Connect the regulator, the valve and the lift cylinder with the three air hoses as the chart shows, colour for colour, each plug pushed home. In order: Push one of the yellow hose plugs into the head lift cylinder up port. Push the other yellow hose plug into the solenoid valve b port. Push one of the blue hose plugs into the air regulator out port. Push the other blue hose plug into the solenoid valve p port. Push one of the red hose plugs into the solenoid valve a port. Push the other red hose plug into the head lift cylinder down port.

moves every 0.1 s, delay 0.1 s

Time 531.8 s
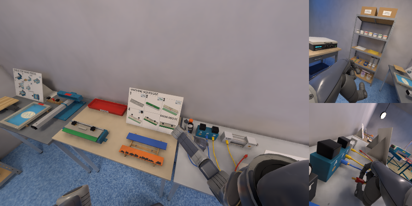C541 R579685344531594511590474465003t519533607i521557607m507546562r490543556l478542550e568636277 L343605243451556566587525543015t517474606i517432607m506456574r490460566l479461559e434631264

hold
hold
hold
R502502505499500501500
R503501509
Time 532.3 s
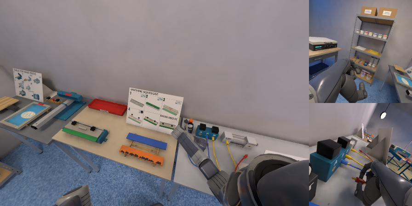C541 R579685344531594511590474465003t519533607i521557607m507546562r490543556l478542550e568636277 L343605243451556566587525543015t517474606i517432607m506456574r490460566l479461559e434631264

R505501513499500501500
R506501516498500500500
R507501518498500500500
R506501517498500501500
R505501514
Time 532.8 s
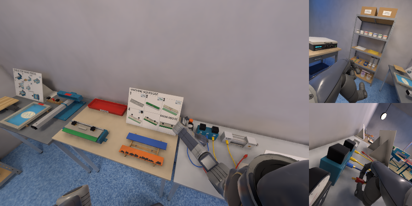C541 R582685350531595508590474465003t519533607i521557607m507546562r490543556l478542550e569633285 L343605243451556566587525543015t517474606i517432607m506456574r490460566l479461559e434631264

R504501510
hold
R501502502
hold
hold
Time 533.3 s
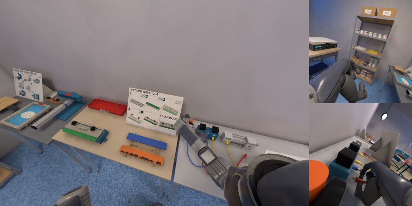C541 R583684354530595507590474466003t519533607i521557607m507546562r490543556l478542550e569631289 L342605243451556566587525543015t517474606i517432607m506456574r490460566l479461559e434631264

hold
hold
hold
hold
hold
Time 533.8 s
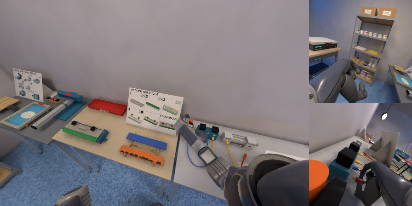C541 R583684354530595507590474466003t519533607i521557607m507546562r490543556l478542550e569631289 L342605243451556566587525543015t517474606i517432607m506456574r490460566l479461559e434631264

hold
hold
hold
Rt502511494
hold
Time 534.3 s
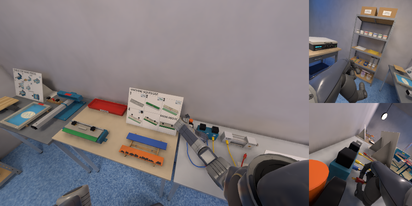C541 R583684354530595507590474466003t519533607i521557607m507546562r490543556l478542550e569631289 L342605243451556566587525543015t517474606i517432607m506456574r490460566l479461559e434631264

hold
hold
hold
hold
hold
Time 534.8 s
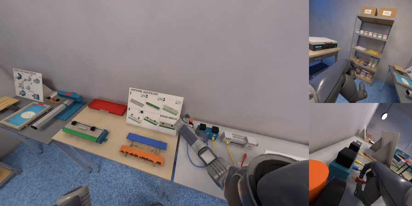C541 R583684354530595507590474466003t520533607i521557607m507546562r490543556l478542550e569631289 L342605243451556566587525543015t517474606i517432607m506456574r490460566l479461559e434631264

R502502504
R502502506
R502503507
R502503507
R502502505
R502502504
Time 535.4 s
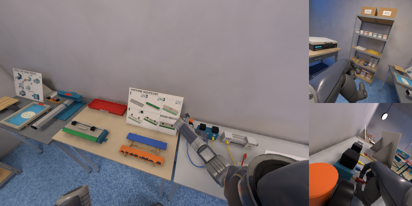C541 R584685357530595507590474466003t520533607i521557607m507546562r490543556l478542550e569630291 L342605243451556566587525543015t517474606i517432607m506456574r490460566l479461559e434631264

R502502504
hold
R501502503
R502502504
R502501504
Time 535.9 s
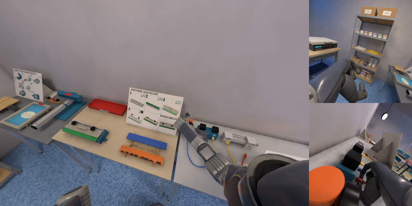C541 R584685358530595507590474466003t520533607i521557607m507546562r490543556l478542550e569629292 L342605243451556566587525543015t517474606i517432607m506456574r490460566l479461559e434631264

R501500504i499490495
R501500505t502514493i500488493m500499501
R501501505t502516491i501486492
Rt503519489i504485490
Rt503521488i504483489
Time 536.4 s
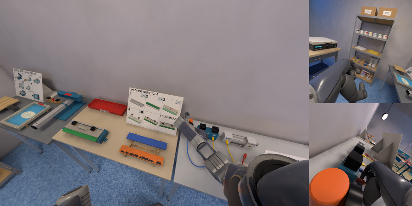C541 R584685359530595507590474466002t519534606i519557607m507545563r490543556l478542550e569629294 L343606243451556566587524543015t517474606i517432607m506456574r490460566l479461559e434632264

Rt503522486i504481487
Rt503523485i505480486
R502501504
R503501507501500500500
R504501509503500499500
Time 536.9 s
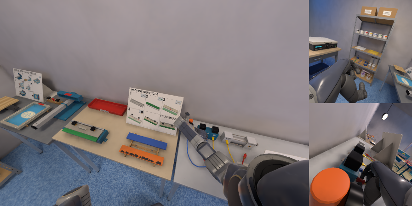C541 R584685360530595507590474466001t519534606i519557607m507545563r490543556l478542550e569628294 L343605243451556566587524543015t517474606i517432607m506456574r490460566l479461559e434632264

R503501510505500498500
R503501510506501498500
R503501510505502498500
R503500511504502499500
R502500511503503499500
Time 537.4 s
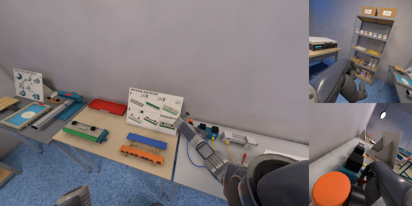C541 R585685362533594513589474462001t518535605i518558607m507545563r490543556l478542550e568628295 L343606243451556566587524544015t517474606i517432607m506456574r490460566l479461559e434632265

R502500511503503499500t504522486
R501499511502503500500
R502499512501503500500
R503500511501500500500
R503500510500496500500
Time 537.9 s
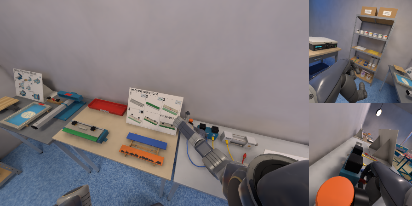C541 R585685363534593514586475456001t516535605i518558607m507545563r490543556l478542550e567627297 L343605243451556566587524544015t517474606i517432607m506456574r490460566l479461559e434632265

R503501509499495500500
R503501510
hold
R503500511501500500500
hold
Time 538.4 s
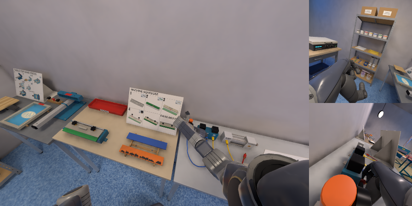C541 R585685364534593515588474460001t516535605i518558607m507545563r490543556l478542550e567628297 L343606243451556566587524544015t517474606i517432607m506456574r490460566l479461559e434632265

R502500511501500500500
hold
hold
R501501503
R500500503
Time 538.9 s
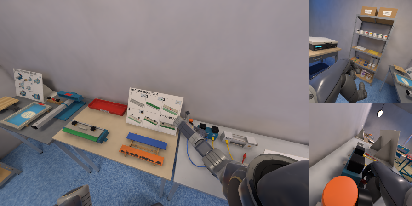C541 R585685364534593515587475458001t515536605i518558607m507545563r490543556l478542550e567627297 L343605243451556566587524544015t517474606i517432607m506456574r490460566l479461559e434632265

R499500501
R499500499
R499500499
hold
hold
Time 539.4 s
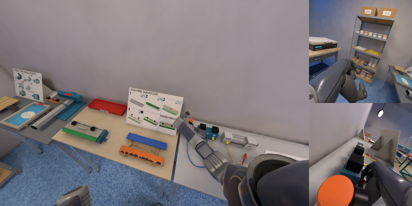C541 R585685362534593516588475459001t517535606i518558607m507545563r490543556l478542550e567628294 L342605242451556566587525543015t517474606i517432607m506456574r490460566l479461559e434631264

Rt501512493i502488493
R499500501t499500500i500499500
Rt500499500i500501500
Rt500497500i500502500
Rt501496501i500502499
Rt500493500i499506499m500499503r500499502l500499501
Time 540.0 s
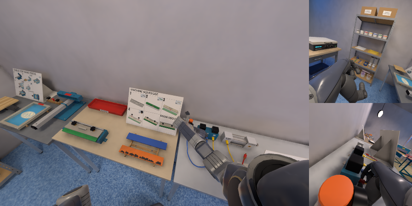C541 R584684362534593515588475459005t517533606i518561609m507545563r490543556l478542550e567628294 L342605243451556566587525543015t517474606i517432607m506456574r490460566l479461559e434631264

Rt500496500i499506499m500499506r501497503l501498505
Rm500500506r500498506l500499504
R500498500i500501500m500500506r500499504l501498504
R498492499m500500505l500499504
R496484498m500500504r500500502l501499504
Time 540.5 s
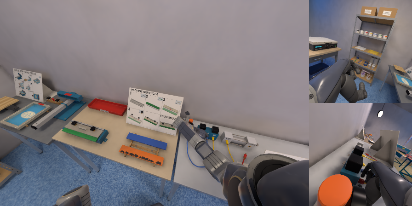C541 R584683362534593515588475459013t517528606i517567607m507544570r490540561l478540555e567628294 L342605243451556566587525543015t517474606i517432607m506456574r490460566l479461559e434631264

R496478497r500500502l500501503
R497477496r500500502l501500502
R498480497r500500502l500500501
R500489499r500500502
Rt501500500r500500502
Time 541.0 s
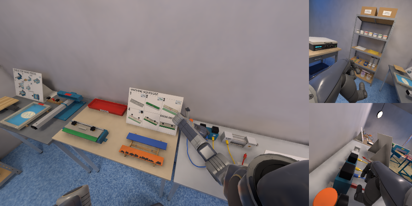C541 R582672360534593516588475459013t517528606i517567608m507544574r490540564l479539560e569629292 L342605243451556566587525543015t517474606i517432607m506456574r490460566l479461559e434631264

Rm500500501
hold
R502502500t500499500i500501500
R507502497500501501500
R515503493501502502500
R527504486502504502500e512505482
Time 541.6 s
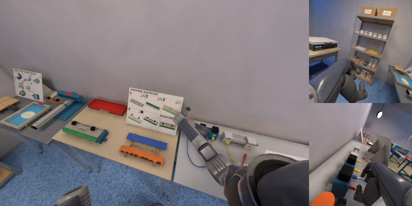C541 R583671359534593515588475458014t518527606i517567608m507544574r490540566l478539560e570630291 L343606243451556566587525543015t517474606i517432607m506456574r490460566l479461559e434631264

R537505480503506503500
R543506477504507503500
R545506475504507503500
R546506474504508503500
R546506475505508503500
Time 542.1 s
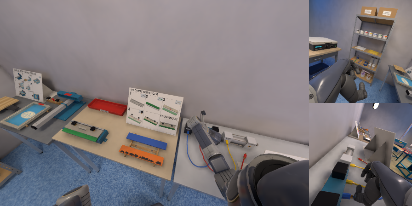C541 R602673348530594518584483448014t517527606i517568608m507544575r490540566l478539560e575634277 L342605243451556566587525543015t517474606i517432607m506456574r490460566l479461559e434631264

R546506475505507503500e502504477
R546506475504507502500e503502480
R546506475504508502500
R546506475505508502500
R544506477505507502500
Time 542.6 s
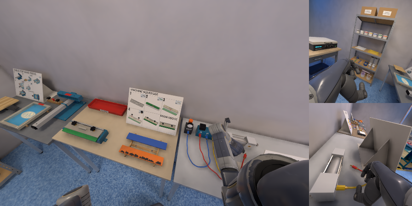C541 R627675334528594522576493435014t517527606i517568608m507544575r490540566l478539560e575636266 L342606243451556566587525543015t517474606i517432607m506456574r490460566l479461559e434632264

R539505479504507502500
R530504484503505502500
R520504490502503501500
R510503496501502500500t500499500
hold
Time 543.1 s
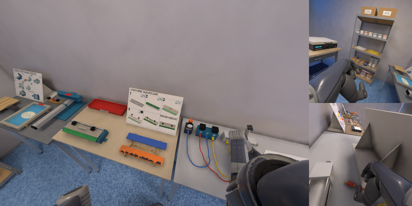C541 R645677324526593526569500428014t517527606i517568608m507544575r490540566l478539560e577636262 L342606243451556566587525543015t517474606i517432607m506456574r490460566l479461559e434632264

hold
hold
hold
R502509504499498500500
R504516506499497500500
